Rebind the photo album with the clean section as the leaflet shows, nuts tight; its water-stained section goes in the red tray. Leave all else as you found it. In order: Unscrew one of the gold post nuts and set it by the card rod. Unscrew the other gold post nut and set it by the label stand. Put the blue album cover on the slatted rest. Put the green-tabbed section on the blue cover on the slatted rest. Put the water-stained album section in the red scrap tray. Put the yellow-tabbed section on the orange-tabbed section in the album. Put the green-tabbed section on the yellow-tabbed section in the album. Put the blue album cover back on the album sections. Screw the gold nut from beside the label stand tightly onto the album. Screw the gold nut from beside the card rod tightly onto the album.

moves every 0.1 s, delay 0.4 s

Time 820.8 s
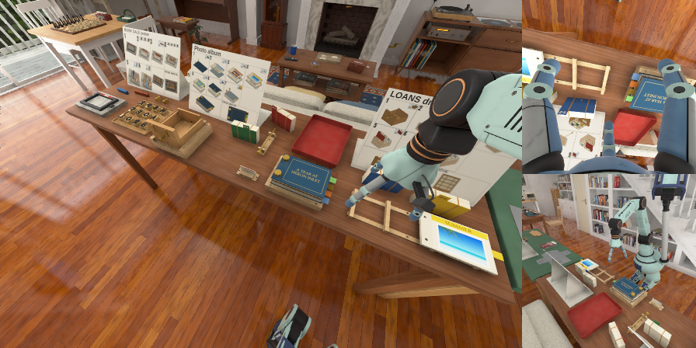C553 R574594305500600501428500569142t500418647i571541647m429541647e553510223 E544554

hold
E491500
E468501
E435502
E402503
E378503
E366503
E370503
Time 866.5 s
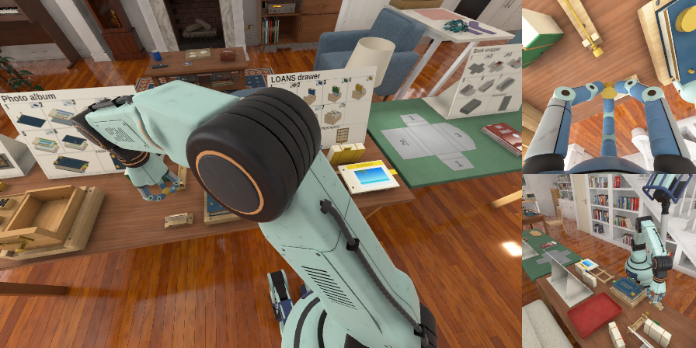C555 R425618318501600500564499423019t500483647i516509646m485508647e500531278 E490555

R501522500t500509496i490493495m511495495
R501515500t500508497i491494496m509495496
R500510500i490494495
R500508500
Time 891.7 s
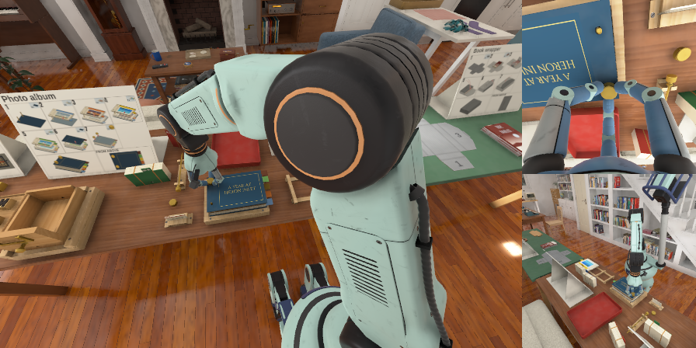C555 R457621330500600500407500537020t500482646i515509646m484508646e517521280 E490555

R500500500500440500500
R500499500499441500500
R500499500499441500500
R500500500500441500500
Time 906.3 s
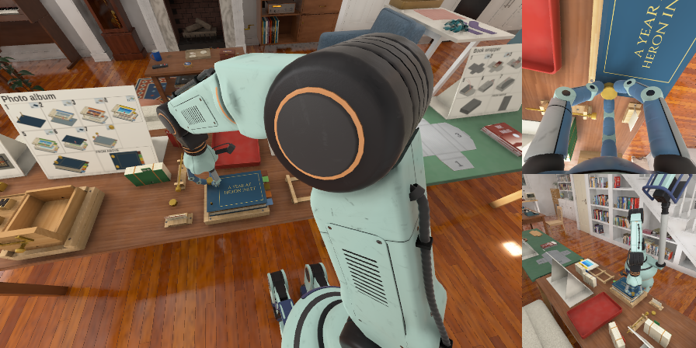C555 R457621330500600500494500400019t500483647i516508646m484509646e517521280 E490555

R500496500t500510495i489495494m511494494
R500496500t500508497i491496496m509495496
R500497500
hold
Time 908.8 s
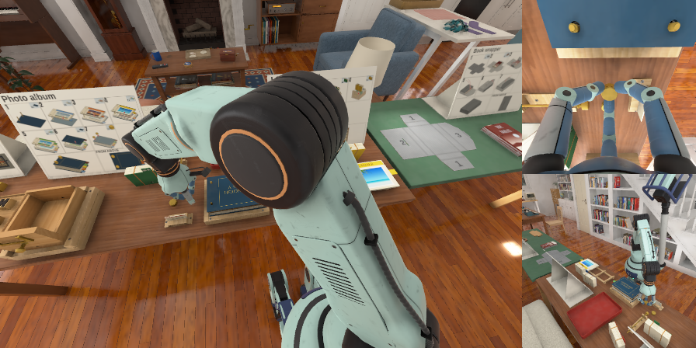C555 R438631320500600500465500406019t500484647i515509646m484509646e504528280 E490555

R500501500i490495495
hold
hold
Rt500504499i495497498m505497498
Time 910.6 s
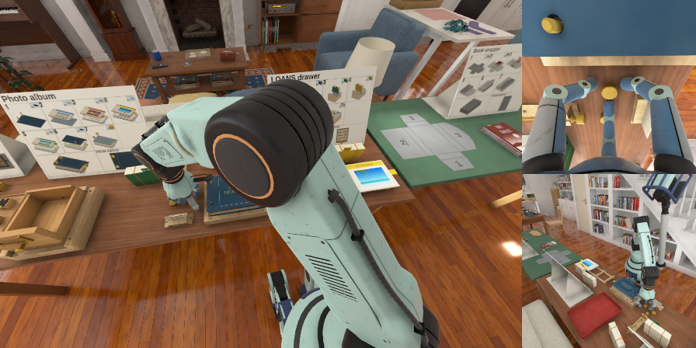C555 R438638320500600500465500406040t500472647i524514647m476514647e503531282 E490555

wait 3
R500493500
R500486500
R500477500
R500472500
R500467500
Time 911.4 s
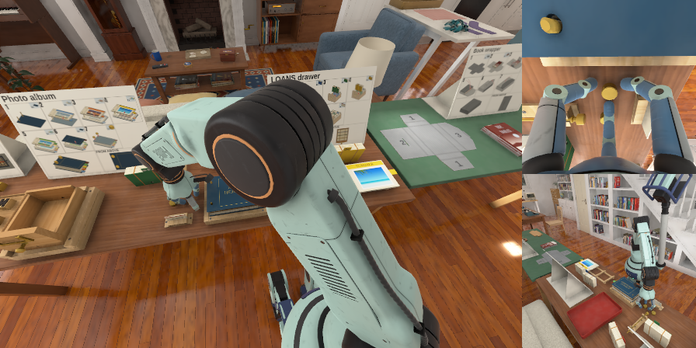C555 R438638320500600500465500406040t500472647i524514647m476514647e503531282 E490555

R500467500500501499500
R501468500500506500500
R504473500499513500500t500495500i505502500m495503500
R507479501500523500500t500483500i515508500m485508500
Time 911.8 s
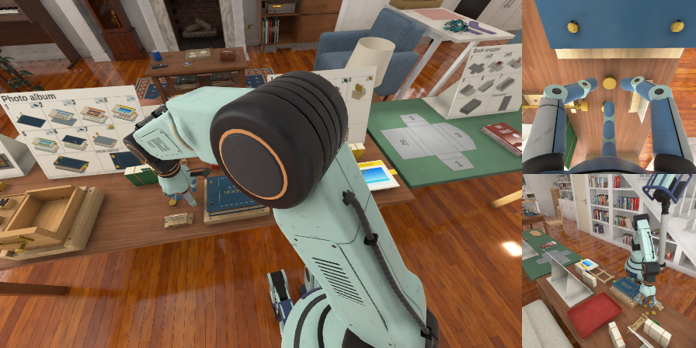C555 R438629320500600500465500406040t500472647i524514647m476514647e505527280 E490555

R509486501500532499500t500472500i525514500m475514500
R512491501500541499500t500465500i531518500m469518500
R513496501500546500500t500462499i534520499m466520499
R514499501500547500500t500476500i525515499m475515499
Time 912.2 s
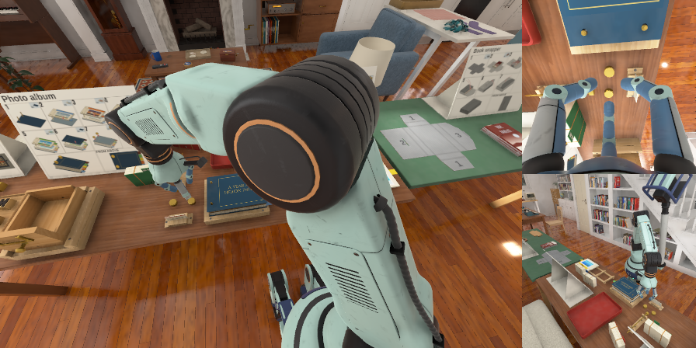C555 R439615320500600500456500410042t500471647i525514647m475514647e509523277 E490555

R514500501500548500500t500486499
R514500501500548500500t500495499
R514500501500549499500
R514500501500549499500
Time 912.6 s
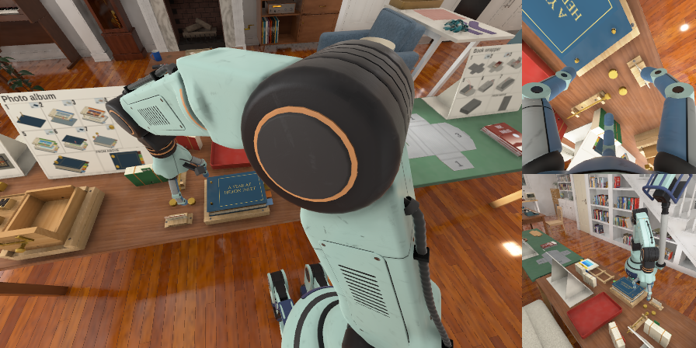C555 R444611320500600500414500450116t500433648i557532648m443533648e513520276 E490555

R514500501500549500500
R514500501500549500500
R514500502500549499500
R514500502501548499500
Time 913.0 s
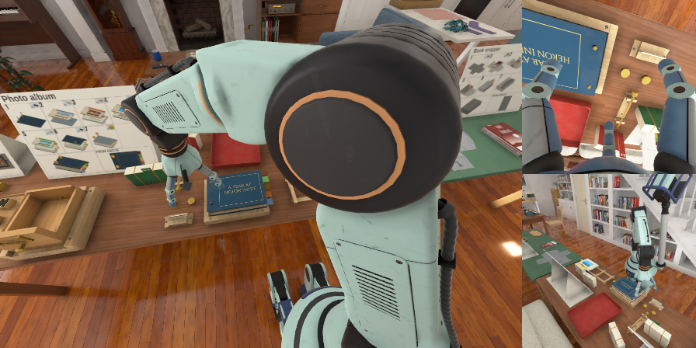C555 R450611321500600500402500520142t500419647i571541647m429541647e517518275 E490555

R514500501501548500500
R514499500500548500500
R514499501500548500500
R514500501500548500500
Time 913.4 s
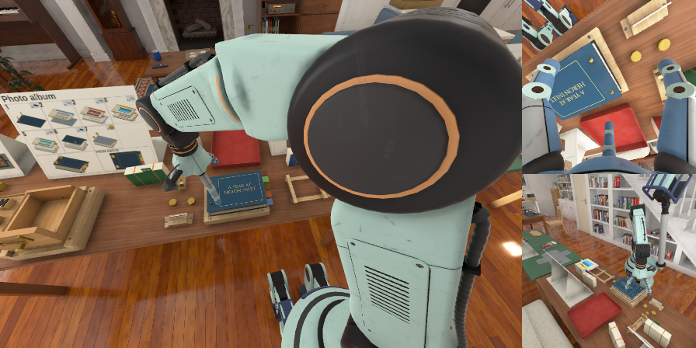C555 R456611321500600500442500581142t500418646i571541647m429541647e521516274 E490555

R514500501500548499500
R514500501500549499500
R514500501501548500500
R514500501501549500500
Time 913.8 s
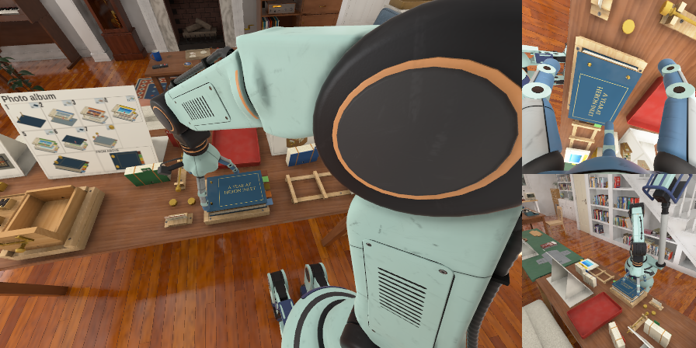C555 R463611322500600500511500599142t500418646i571541647m429541647e525514273 E490555

R514501501500547500500
R510505501500536500500
R506508500500521499500
R503506500500510499500
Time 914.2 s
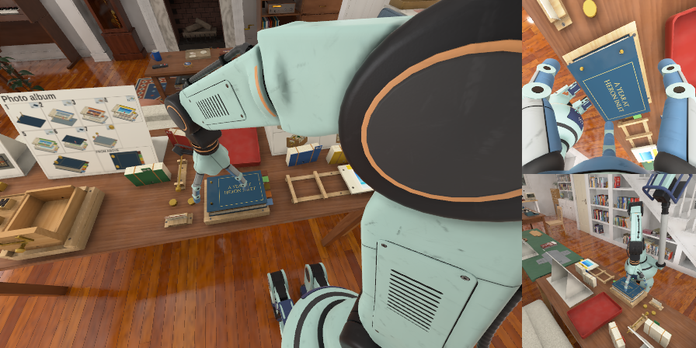C555 R469611322500600500574500567142t500418646i571541647m429541647e529512271 E490555

R501502500500503500500
hold
R500500500
hold
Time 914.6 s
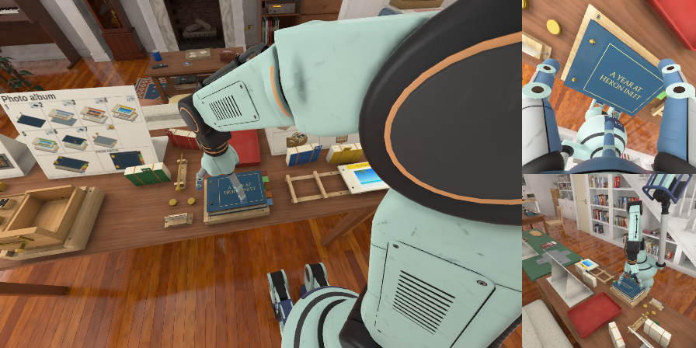C555 R473613323500600500598500519142t500418646i571541647m429541647e531511271 E490555

Rt500495498i504502498m496502498
Rt500486492i512507492m488507492
Rt500478485i520511486m480511486
Rt500478483i521512484m479512484
hold
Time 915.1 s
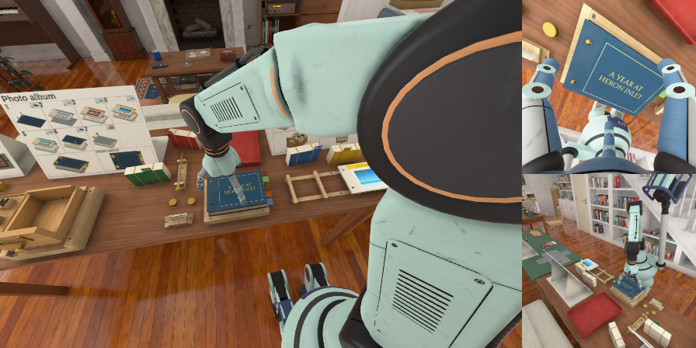C555 R474613323500600500599500516142t500418646i571541647m429541647e531511271 E490555

hold
hold
hold
R500508500t500506505i495497504m505497504
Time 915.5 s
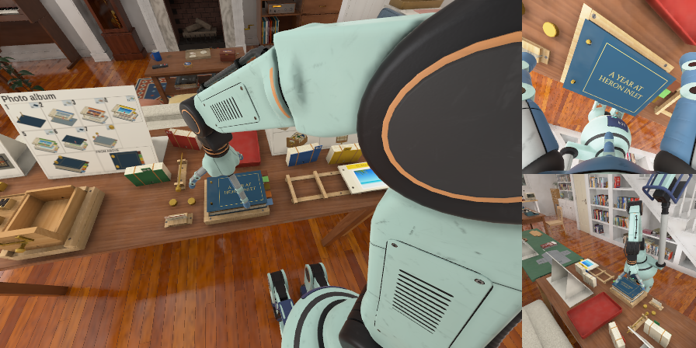C555 R474613323500600500599500516142t500395631i591552633m409553633e531511271 E490555

R500516501t500501501i499499501m501499501
R501519501t500503501i496498503m504498503
R501518500t500507506i496498502m504498502
R500514500t500504503i496498502m504498502
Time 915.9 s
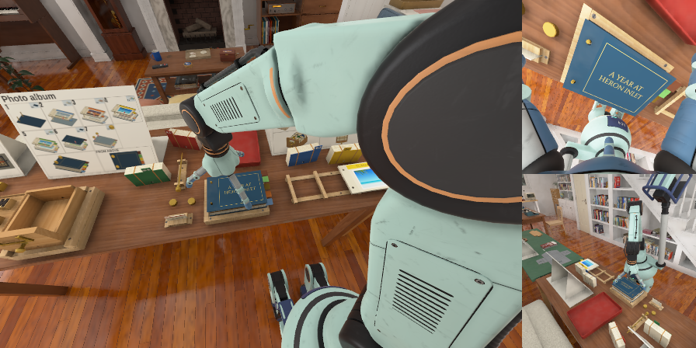C555 R474614323500600500599500516142t500391627i595555629m405555629e531511271 E490555

R500511500t500504504i496498502m504498502
R500511500t500504503i496498503m504497503
R500510500t500503502i498499502m502498502
R500506500t500506504i494496505m506496505
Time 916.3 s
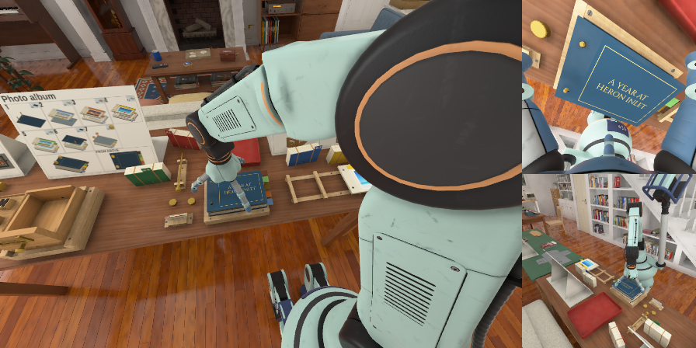C555 R474622323500600500599500516142t500397632i590552633m410552633e529513273 E490555

Rt500501501i499499501m502499501
Ri499499500m501500500
Rt500503502i495497504m504498503
Rt500504503i495497504m503498503
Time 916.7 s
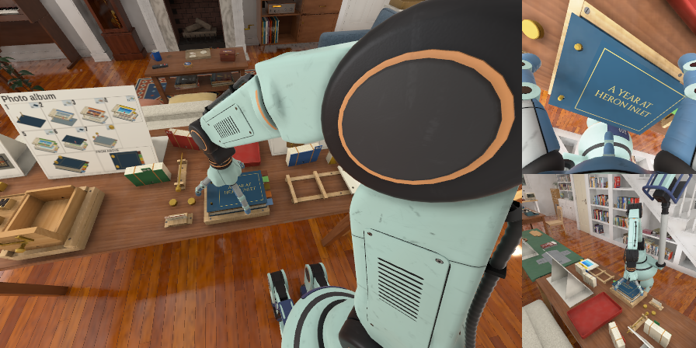C555 R474626323500600500599500516142t500401636i586550635m414549635e527514275 E490555

Rt500505503
Rt500504503i496497503m504498503
Rt500504503i496498503m504498503
Ri496498503m504498503
Rt500503502i496498503m504498503
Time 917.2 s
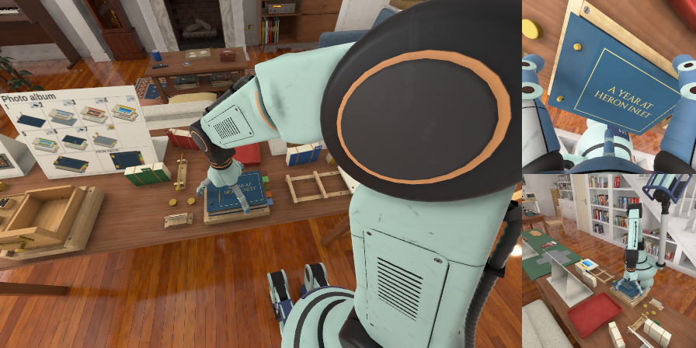C555 R474626323500600500599500516142t500405638i581547639m418547639e527514275 E490555

Rt500504502i496498503m504498503
Rt500504502i495497503m504498503
Rt500503502i495497502m504497503
Rt500503502i494497502m505497503
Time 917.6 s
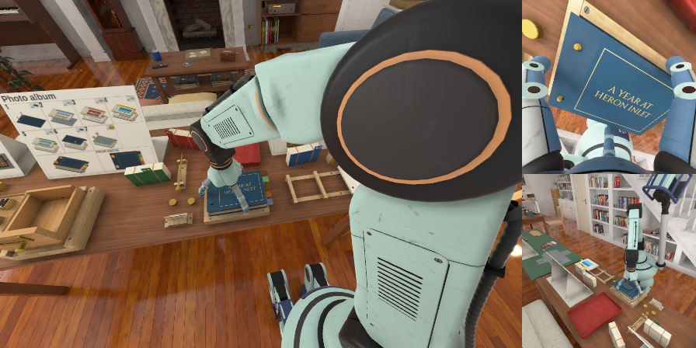C555 R474626323500600500599500516142t500410642i577544643m422545642e527514275 E490555

Rt500503502i499500500m503498501
Rt500504502i501501500m501500501
Rt500503501m501500500
Ri491495503m507497503
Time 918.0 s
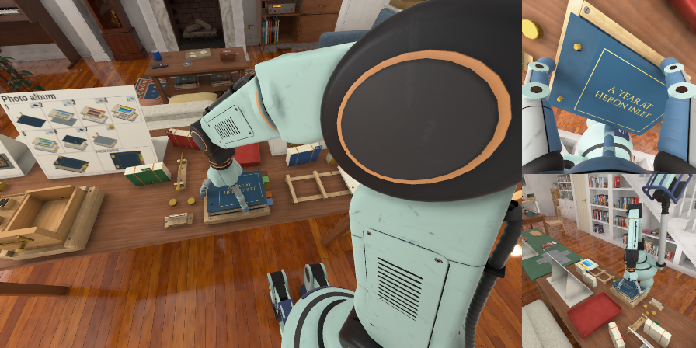C555 R474626323500600500599500516142t500414644i573542646m426543645e527514275 E490555

Rt500505502i487492505m513493505
Rt500509503i484491505m516491506
Ri486493504
Ri486495504m515493505
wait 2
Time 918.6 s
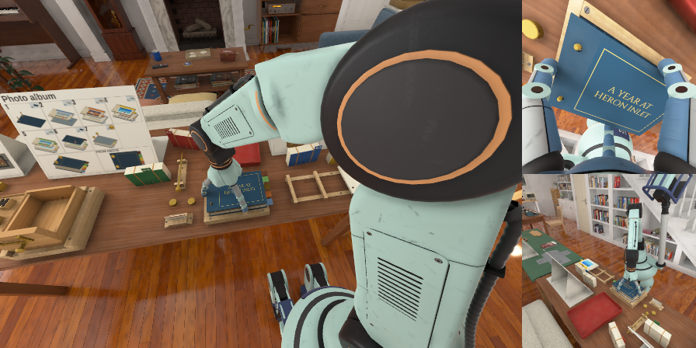C555 R474626323500600500599500516142t500417646i571540646m428541646e527514275 E490555

R500496500
R499491500
R499486500
R501483500
R508479501
R516478502
R532485504
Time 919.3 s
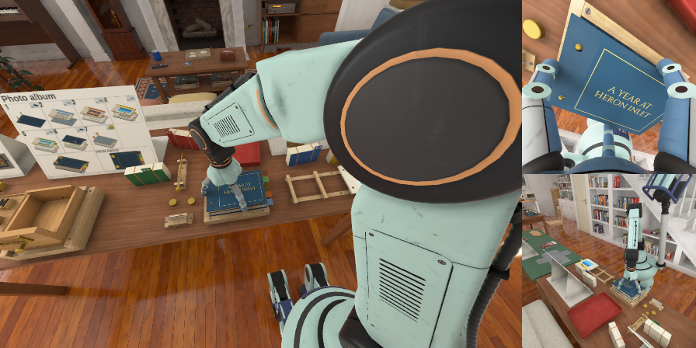C555 R474624323500600500599500517142t500418646i570540646m428540646e528514274 E490555

R546495507
R553499508
R554499507
R553499507
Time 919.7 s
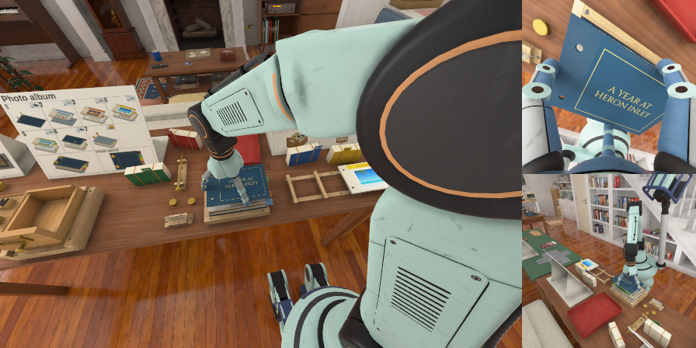C555 R477616323500600500599500517142t500418646i570540646m428540646e532511271 E490555

R554500508t499507502i485496504
R554500508
R553501507
R549506507
